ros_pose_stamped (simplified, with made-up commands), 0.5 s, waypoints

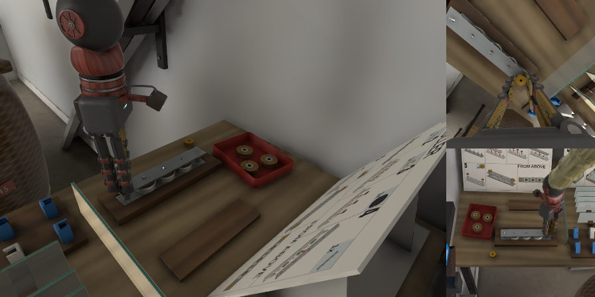R 462 95 70, -1 0 -100, 43 -90 -1, 24. Camera 790 -201 418, -32 76 -56, 91 42 5
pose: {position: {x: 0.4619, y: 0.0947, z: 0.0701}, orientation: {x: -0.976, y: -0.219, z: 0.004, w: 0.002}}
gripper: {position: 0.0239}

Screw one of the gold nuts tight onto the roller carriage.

pose: {position: {x: 0.4619, y: 0.0936, z: 0.0690}, orientation: {x: -0.976, y: -0.219, z: 0.004, w: 0.001}}
gripper: {position: 0.0389}
